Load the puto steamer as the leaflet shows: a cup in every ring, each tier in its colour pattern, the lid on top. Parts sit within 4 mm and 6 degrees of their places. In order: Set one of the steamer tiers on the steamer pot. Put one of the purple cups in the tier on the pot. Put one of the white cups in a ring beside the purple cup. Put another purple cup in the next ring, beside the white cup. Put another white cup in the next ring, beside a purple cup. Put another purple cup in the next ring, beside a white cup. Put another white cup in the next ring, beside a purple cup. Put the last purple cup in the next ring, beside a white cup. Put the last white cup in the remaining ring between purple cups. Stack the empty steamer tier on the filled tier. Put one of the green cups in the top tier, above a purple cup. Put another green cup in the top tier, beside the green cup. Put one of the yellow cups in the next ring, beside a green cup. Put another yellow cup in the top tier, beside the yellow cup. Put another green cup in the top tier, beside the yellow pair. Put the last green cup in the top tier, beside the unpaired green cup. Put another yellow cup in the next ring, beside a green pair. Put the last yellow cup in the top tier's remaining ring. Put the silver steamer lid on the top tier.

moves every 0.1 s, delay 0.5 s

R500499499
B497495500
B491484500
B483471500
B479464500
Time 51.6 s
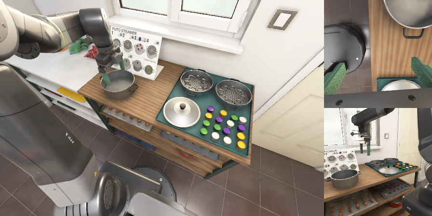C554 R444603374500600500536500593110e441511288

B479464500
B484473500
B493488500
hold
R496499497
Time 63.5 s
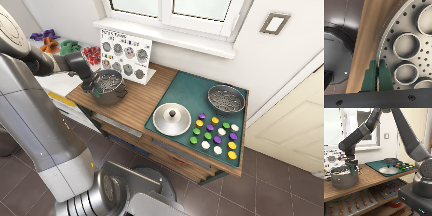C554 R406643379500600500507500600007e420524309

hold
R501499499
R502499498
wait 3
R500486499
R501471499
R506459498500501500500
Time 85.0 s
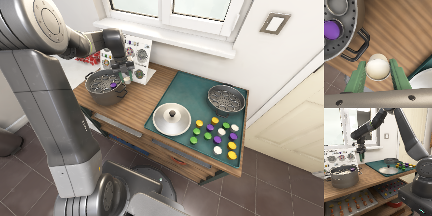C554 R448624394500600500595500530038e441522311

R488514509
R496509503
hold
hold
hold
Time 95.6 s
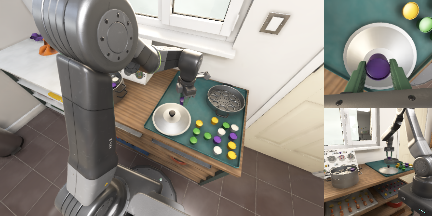C554 R525630359500600499526499403038e473520301

R453497526500508500500
R453497526500508501500
R454497526500508501500
R454496525500507500500
R453496526501507500500
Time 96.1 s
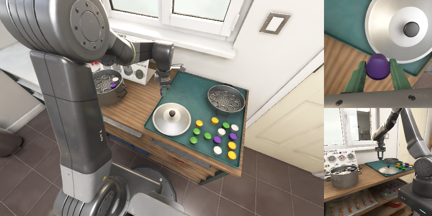C554 R500628374500600500511500401038e462519305

R453497526501508500500
R454497525500508500500
R454497525500508501500
R454496526501508501500
R454496526501508500500
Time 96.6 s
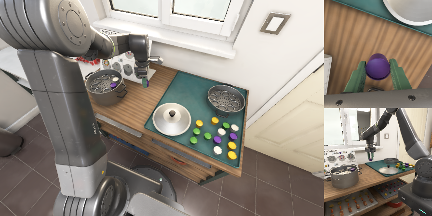C554 R474627388500600499496499400038e451522311

R454497526500507500500
R454498526500506500500
R454500525501506501500
R457504523501504501500
R463508520500502500500
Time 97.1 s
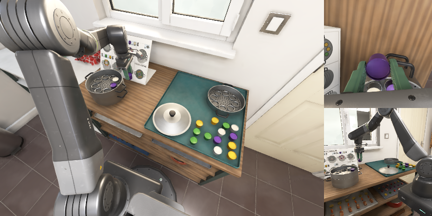C554 R451625402500600500482500402038e440528319

R475513514
R487514507
R496508502
hold
hold
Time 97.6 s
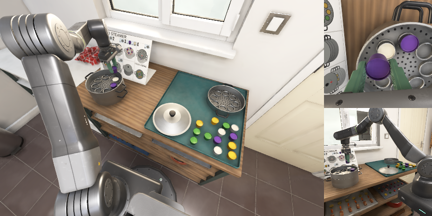C554 R425625416500600500470500405038e428538329

hold
hold
hold
R502499498
hold
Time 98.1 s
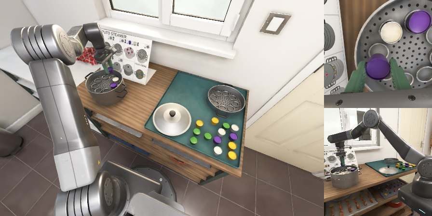C554 R416631422500600500469500405038e424545333

R502498498
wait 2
R499512498
R498524498
R499526498
R500521498
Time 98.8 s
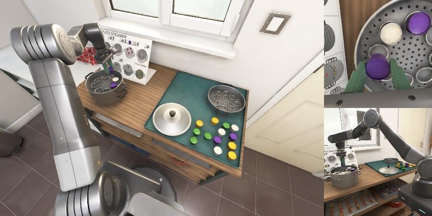C554 R416631422500600500469500405038e424544333

R501513498
R500505499501500500511
hold
hold
hold
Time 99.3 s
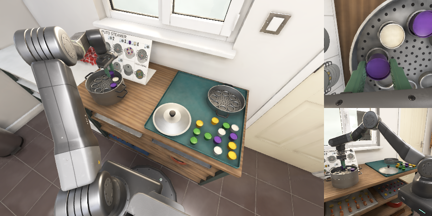C554 R416639421500600500469500405038e423547335

hold
hold
R501486499
R502471498
R506458495
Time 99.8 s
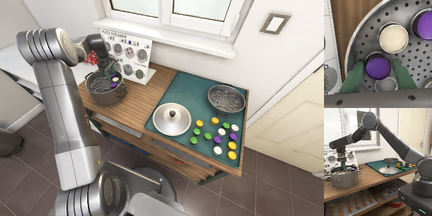C554 R416643421500600500469500405049e423548336

R512453492500500500505
R523456487500499500500
R533466481499498500500
R540481476499497500500
R545494474500496500500
R547504473500495500500
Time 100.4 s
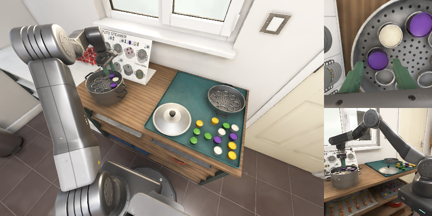C554 R417632420500600501469501405049e424543332

R547508472500494500500
R546510473500494500500
R546509473500494500500
R546510473500495500500
R546510473500495499500
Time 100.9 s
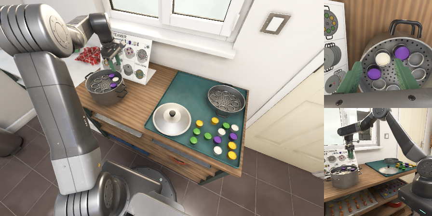C554 R435617410500600500473500404054e434530322

R546510473500494499500
R546509473499494500500
R546509473499495500500
R546510474500495499500
R546510474500494499500
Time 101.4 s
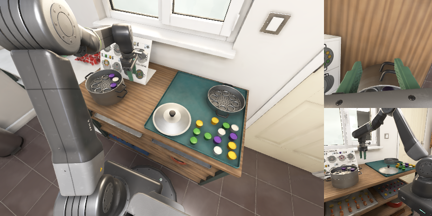C554 R458622397499600500483500401054e446523313

R546510473500494500500
R545510473500495500500
R545509473500495499500
R546509473500494499500
R546510473500494499500
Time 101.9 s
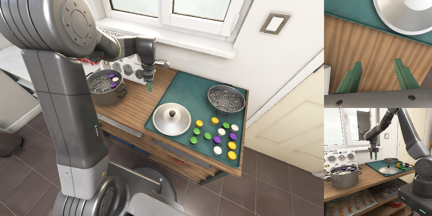C554 R487629382500600500495500400054e456521309

R545510474500495500500
R545510474500495500500
R546510474500494499500
R545510474500494499500
R545510474500495499500
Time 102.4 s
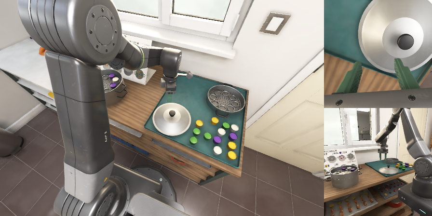C554 R512634367499600500506500400054e468521306

R545510473500495499500
R545510473499495499500
R545509474499495499500
R545510474500495500500
R544511474500496500500
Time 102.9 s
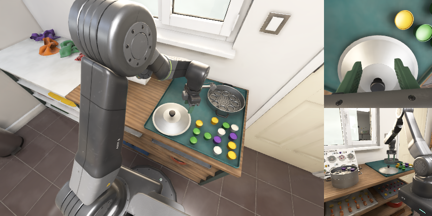C554 R538640353499600501517501401054e483525304

R541512476500498499500
R537512479500499499500
R527513484
R516512489
R506506495
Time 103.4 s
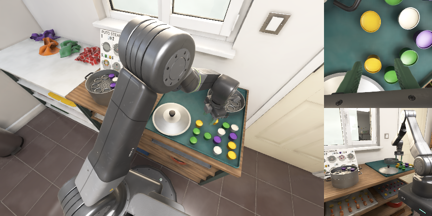C554 R561646340500600500526500403054e499532301

R501501499
hold
hold
hold
R499499499
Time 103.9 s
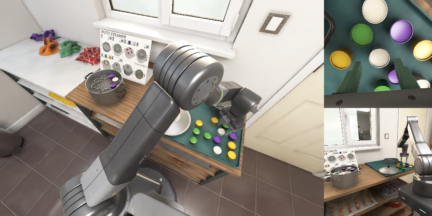C554 R581654328499600500529500404054e511541299

R498499499
R497499500
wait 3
R498508499
R498517498
R498519499
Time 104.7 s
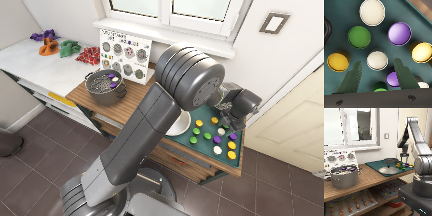C554 R581654328500600500529500404054e512541300

R499515500
R499508499
R499502499
hold
R499499500500499500480
hold
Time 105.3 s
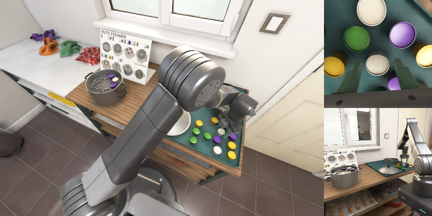C554 R581660328500600500529500404054e513543301

hold
hold
hold
hold
hold
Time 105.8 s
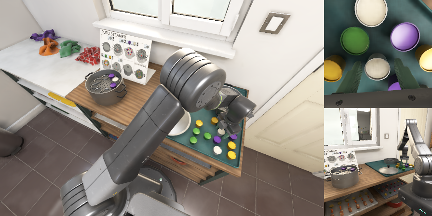C554 R581662328500600500529500404054e514545301

R498499499500500500495
hold
R499499500
hold
R499497500
R499486499
R498473500
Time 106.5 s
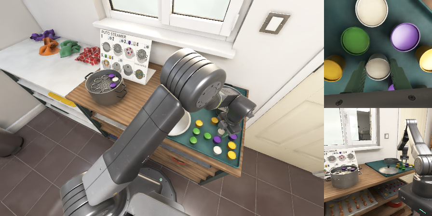C554 R581662328499600500529500404038e514545301

R493461502
R486454506
R475456512
R466464517
R459475521500500500500
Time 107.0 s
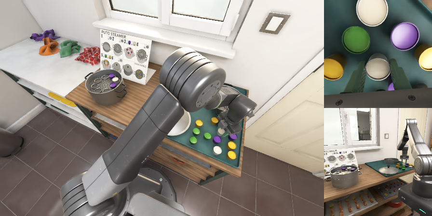C554 R581660328500600500529500404038e513543301

R455484523
R453491524
R452495524
R452496524
R452495524
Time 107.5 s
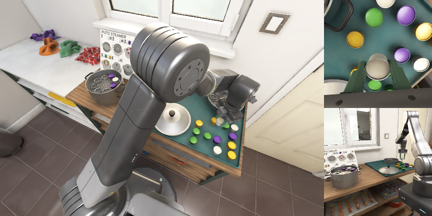C554 R571638333500600500529500404038e500531298

R452495524
R452496524
R451496524
R452496525
R452496525
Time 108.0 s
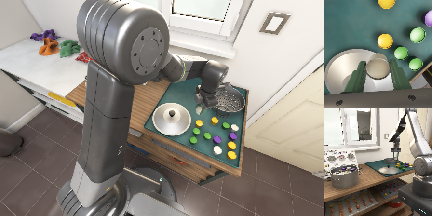C554 R548634345500600500529500404038e484523299

R452496524500499500500
R452496524
R452496524
R452496524
R452496524
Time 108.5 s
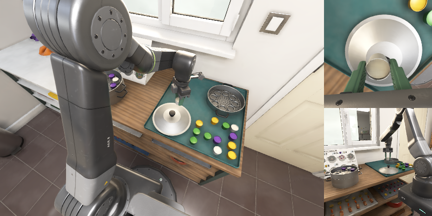C554 R520632361500600500529500404038e471520302

R453496525
R453496524
R452496524
R452496524
R453495524501499501500
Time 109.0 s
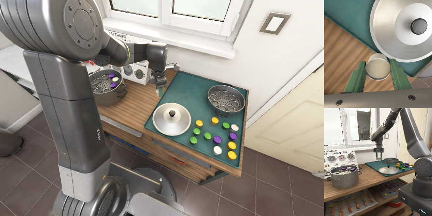C554 R496630373501600500530499405038e459519305

R453496524
R453496524
R452496524
R452496524
R453496524
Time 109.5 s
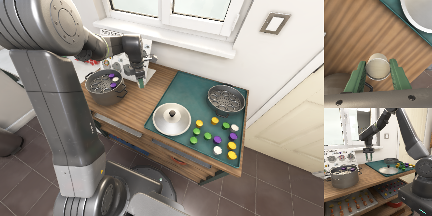C554 R470628387501600500530500405038e448522311

R453496524
R453496524
R453497524
R454499524
R457504522
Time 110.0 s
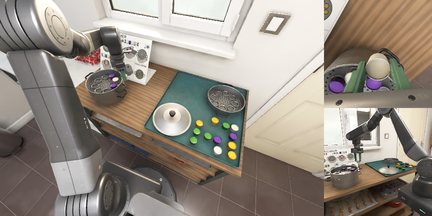C554 R441626402500600500531500405038e437527318

R462508519
R474512513
R486513506
R496508502
hold
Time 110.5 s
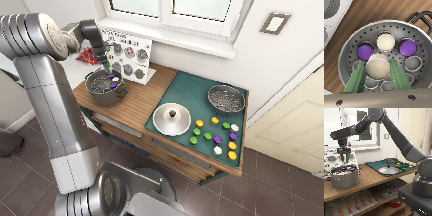C554 R418625414500600500531500405038e424538328

hold
hold
hold
hold
hold
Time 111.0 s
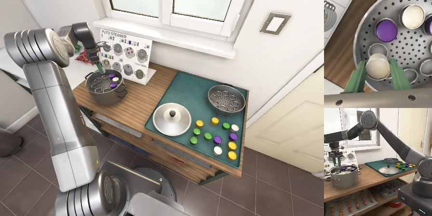C554 R403631422500600500531500405038e417547334

R502499499
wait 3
R500506498
R500514498
R501519498500499500500
R501520498
R501517498
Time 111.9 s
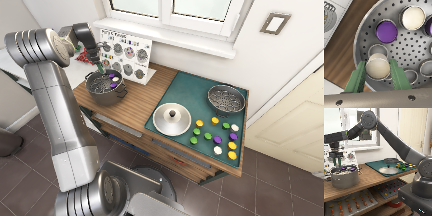C554 R403631422500600500531500405038e418547334

R500513498
R500507499
R501503499500500500511
hold
hold
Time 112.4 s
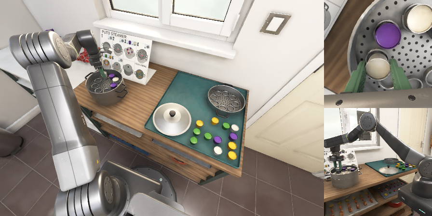C554 R403640422500600500532500405038e417549335

hold
hold
hold
hold
hold
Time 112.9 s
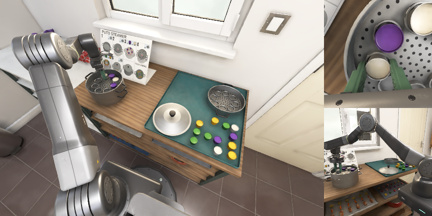C554 R403643422500600500532500405038e417551336

R500485499
R501470498
R506458495
R512453493500500500505
R523455488
R534465481
R542480477
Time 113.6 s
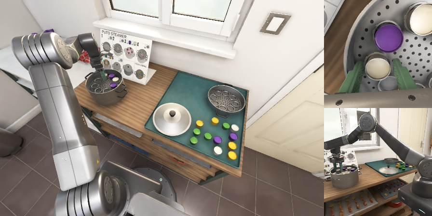C554 R403641422500600500532500405049e417550335

R547493475
R548502474
R548506474500499500500
R548508474
R548508474500499499500
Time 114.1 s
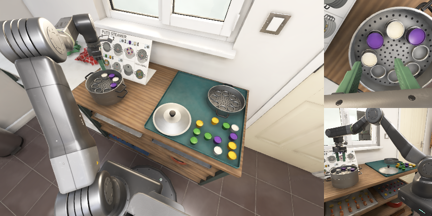C554 R413619417500600500532500405054e424538327

R547508474
R547508474
R548508474500499500500
R548509474
R547509474
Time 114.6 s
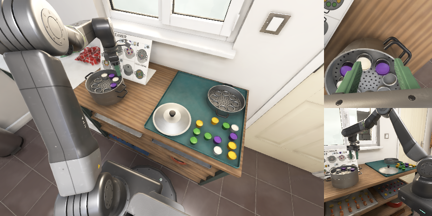C554 R439620403499600500533501405054e436526317

R547509474
R548508474500499499500
R548508474
R547509475
R547509475499499500500
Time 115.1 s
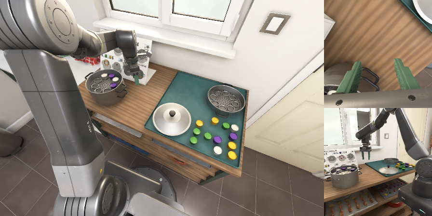C554 R465625390499600501534501406054e447521310

R547509474
R547508474
R547508474500499499500
R547508475
R546509475
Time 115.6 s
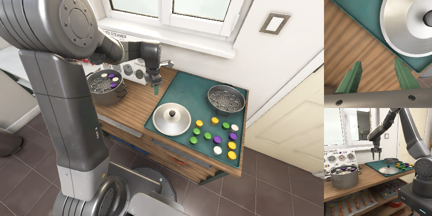C554 R492630376500600501535501406054e459520306

R546509475
R547508475500499499500
R547508475
R546509474
R547508475500499500500
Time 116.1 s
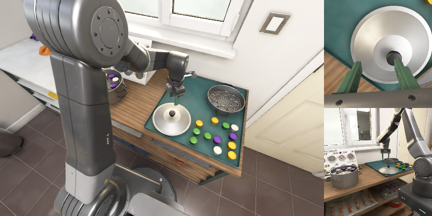C554 R519635362499600500537500407054e471521304

R547508475
R546509474
R546509474
R546508475500499499500
R546509475
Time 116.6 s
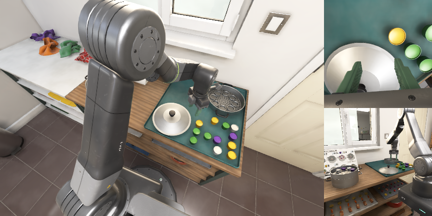C554 R545640348500600500538500407054e486526302

R546510475
R544511477
R539511479
R528512484
R516511490
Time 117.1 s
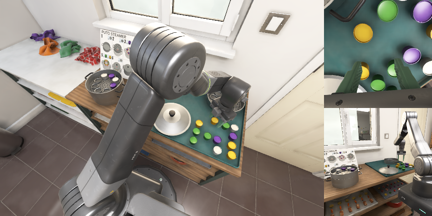C554 R571645334499600500539501408054e503534300

R507506496
hold
hold
hold
hold
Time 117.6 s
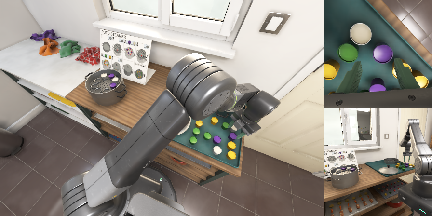C553 R593652323499600500539500408054e518546297

hold
R497499500
hold
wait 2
R498509499
R498518498
